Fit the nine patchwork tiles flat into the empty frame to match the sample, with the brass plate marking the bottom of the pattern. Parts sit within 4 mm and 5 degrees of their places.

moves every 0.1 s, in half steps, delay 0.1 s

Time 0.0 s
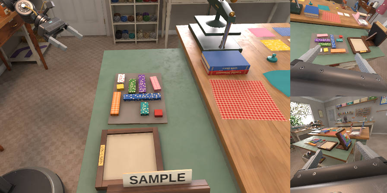C544 R392597231586507551552488415110e295641198 L424598436582550473471495404110e317555492

hold
B505500500
B517500500
B532500499
B545500499
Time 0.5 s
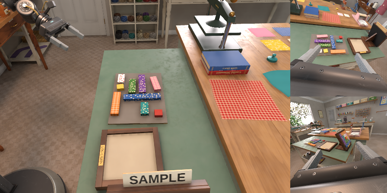C544 R395596230586507551551487415110e298641198 L428597435583549473471495404110e320555492

B552500499
B553500499
B547500498
B538500499
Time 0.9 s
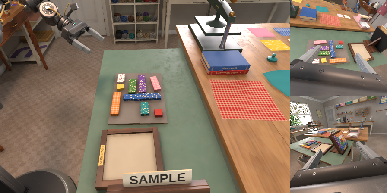C544 R418597226586507551551488415110e318641194 L452598431582550472471495404110e341555488

B523500499
hold
hold
hold
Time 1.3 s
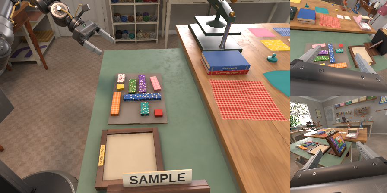C544 R426597224586507551551488415110e328641192 L460598429582550472471495405110e353555486

hold
hold
hold
hold
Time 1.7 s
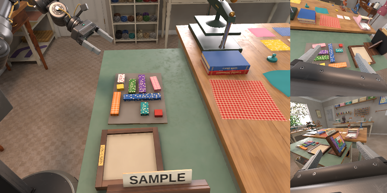C544 R426597224586507551551488415110e328641192 L460598429582550472471495404110e352555486

hold
hold
hold
L518512517501500502460
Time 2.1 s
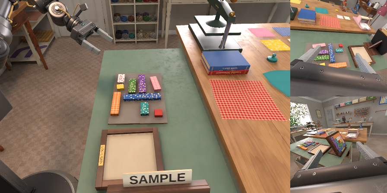C544 R425597224586507551551488415110e328641192 L459597429582550472471495404110e352555486

L538528537501498502460
L560546541502498504460
L576562537505500504460
L583574520506502506460
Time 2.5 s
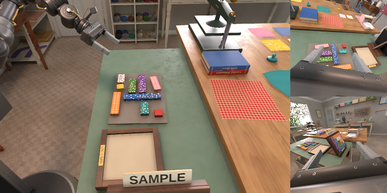C544 R425597224586507551551488415110e328641192 L468604436581552473471495404086e358560488

L585578503504500507470
L582578488504494507500
L581580482505488509500
L576580478507480512500
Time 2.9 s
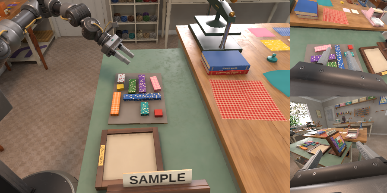C544 R425597224586507550551488415110e328641192 L486621436579557476473497404048e378575490

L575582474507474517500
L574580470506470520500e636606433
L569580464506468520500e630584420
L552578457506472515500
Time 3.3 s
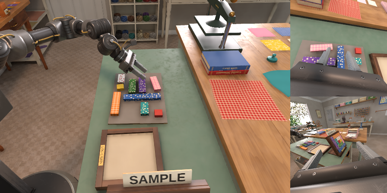C544 R425597224586507550551488415110e328641192 L500637432575566490489498401048e404600481

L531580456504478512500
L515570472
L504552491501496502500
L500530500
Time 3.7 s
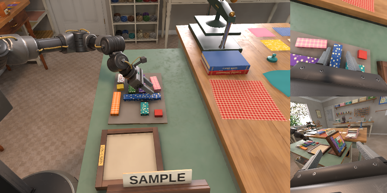C544 R426597224586507551551488415110e328641192 L509654423569572503504500400048e420612468

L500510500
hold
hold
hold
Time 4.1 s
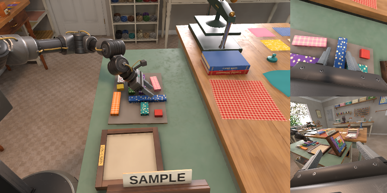C544 R425597224586507551551488415110e328641192 L509657423569572503504500400048e420614468

hold
L495496491500498500500
L491494482
L492498484
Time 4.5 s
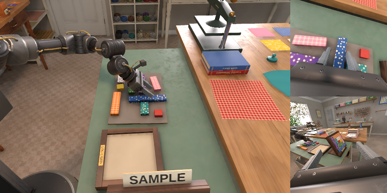C544 R425597224586507551551488415110e328641192 L508656422569572503505500400048e420614467

L496502493
L499504498
hold
hold
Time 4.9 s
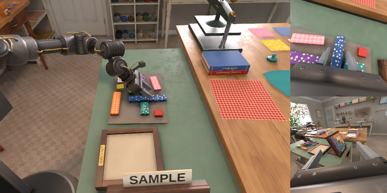C544 R425597224586507551551488415110e328641192 L507657421569572503505500400048e421614467

L499500498
hold
hold
L505510497
L512522496
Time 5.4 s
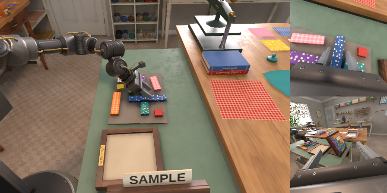C544 R425597224586507551551488415110e328641192 L507657420569572503505500400048e421614466

L509526495
L504522498
L500516500
L498512501
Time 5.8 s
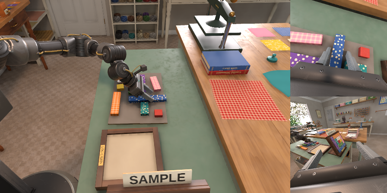C544 R425597224586507551551488415110e328641192 L509661420569572503505500400048e421617466

hold
hold
hold
L500498500500500500460
L500498500500500500460
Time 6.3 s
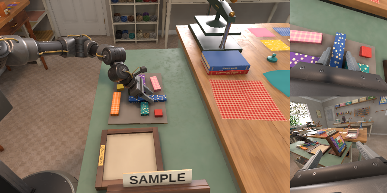C544 R425597224586507551551488415110e328641192 L509663420569572503505500400048e420617466

L500500500500500500460
hold
L500500500500500500463
hold
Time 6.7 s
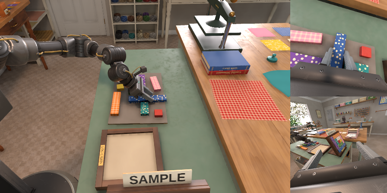C544 R425597224586507551551488415110e328641192 L509663420569572503505500400036e420617466

L500486500
L499462498
L493442488500508500500
L485438467500522500500
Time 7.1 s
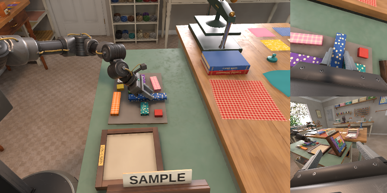C544 R426597224586507551551488415110e328641192 L508658419569572503504500400036e421616466

L479446448500532500500
L474462434500538500500
L469478428500538500500
L467488425500538500500
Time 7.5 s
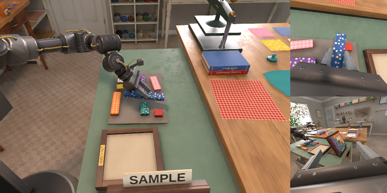C544 R425597224586507551551488415110e328641192 L504648408568572487481500402036e423612466

L466494423498540501500
L464498424498540501500
L465500426500538500500
L465500426500538500500
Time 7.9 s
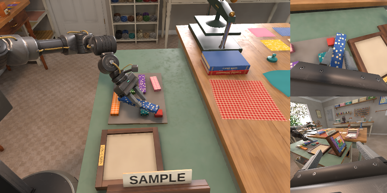C544 R425597224586507551551488415110e328641192 L496647392562572468454500411036e424612465

L464500424498538501500
L463498425498538501500
L463498427500538500500
L463500427500538500500
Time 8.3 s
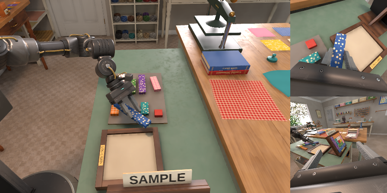C544 R425597224586507551551488415110e328641192 L489647376551572452431500427036e427615461

L461500426500538500500
L462498428500538500500
L462498428500540500500e528500467
L463500429498538501500e529490469
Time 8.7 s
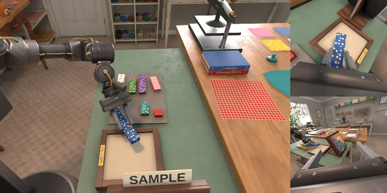C544 R425597224586507551551488415110e328641192 L481647360536572441414501449036e432617454

L463502429498538501500e529492464
L461504430500538500500
L461508430500538500500
L464516436500536500500
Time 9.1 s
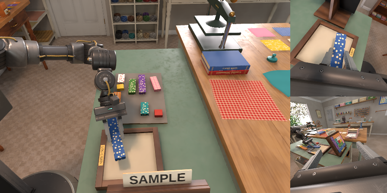C544 R425597224586507550551488415110e328641192 L472647345517572433403500475036e438616446

L471522450500528500500
L482528471500518500500
L493524488498510501500
L498516496
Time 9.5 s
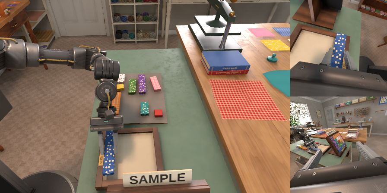C544 R425597224586507551551488415110e328641193 L467653336505572431400500493036e442619438

L497508499500500500500
hold
L500500500
hold
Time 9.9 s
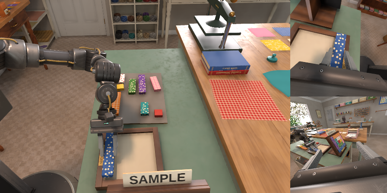C544 R425597224586507551551488415110e328641193 L467654336504572431400500494036e442621437

hold
hold
L498502501
L499502498500498500500
L499506498
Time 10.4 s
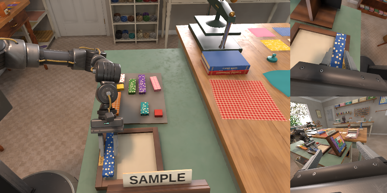C544 R425597224586507551551488415110e328641193 L467654336504572431400500494036e442621437

L500508500500498500500
L500510500
L500510500
L500510500
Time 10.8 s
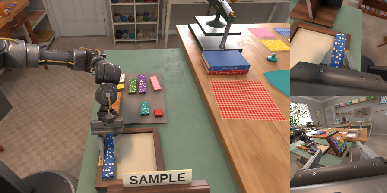C544 R425597224586507551551488415110e328641193 L467656336505572431400500493036e441622437

L498510501
L496512502
L498512501
L498508501
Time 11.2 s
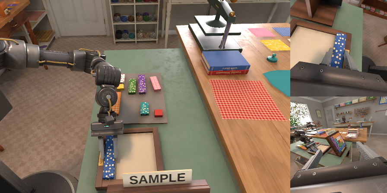C544 R425597224586507551551488415110e328641193 L467658336505572431400500493036e440623438

hold
hold
L500500500500498500510
L500500500500498500507
hold
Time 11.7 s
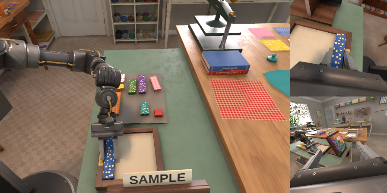C544 R425597224586507551551488415110e328641193 L467660336505572431400500493036e440624438

hold
L500496500
L503476501
L510450506
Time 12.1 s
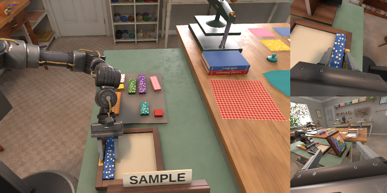C544 R425597224586507551551488415110e328641193 L467659336505572431400500492043e440624438

L534438521500504500500
L563442537498510501500e517442511
L583460549496514500500e516436514
L589478557496516500500e516444505
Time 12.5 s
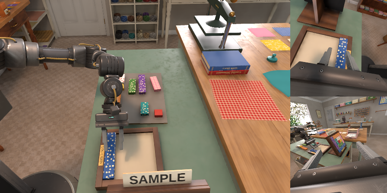C544 R425597224586507551551488415110e328641193 L474648340503572430400500496043e443615439

L585488571496518500500e515442503
L573492579496518500500e512434505
L560494593497516499500e507426510
L549494601497514499500e506424508
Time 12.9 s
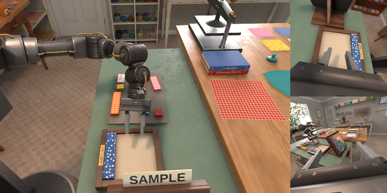C544 R425597224586507550551488415110e328641192 L491645354494569428400500509043e446602440

L538496606498510501500e501428506
L530498608500506500500e498434505
L523498612e495446507
L520496614e495450507
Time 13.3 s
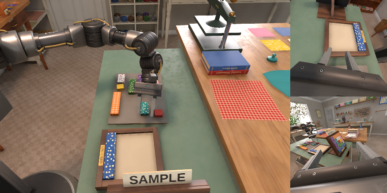C544 R425597224586507550551488415110e328641193 L500644376488568428401500517043e447587442

L515500614502496499500e490462515
L513500615503492501500e487468518
L509504615503488501500e485480524
L504504615504484500500
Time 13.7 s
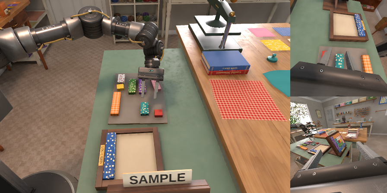C544 R425597224586507551551488415110e328641192 L504643401490568428401500514043e445578445

L496506613504484500500
L485512612504484500500
L469530591503486501500
L455548569503488501500
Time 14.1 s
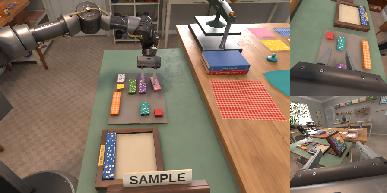C544 R425597224586507551551488415110e328641192 L503644425498570429400500503043e440577452

L464554539
L483550516
L498532501
L501514497500498500500
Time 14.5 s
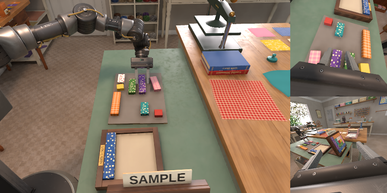C544 R425597225586507551551488415110e328641192 L496655435502571429400500497043e434582460

hold
hold
hold
hold
